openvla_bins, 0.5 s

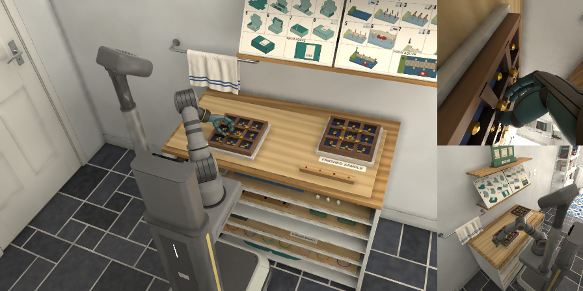R 42 -66 1932, 58 82 1, 74 -53 41, 29, tips 13 19 104, 18 61 105, 4 61 105. Base. Camera 1341, -11 -72 -68

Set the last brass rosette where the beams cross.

124 121 118 138 126 135 94 128 128 128 128 128 128 128 128 128 128 128 128
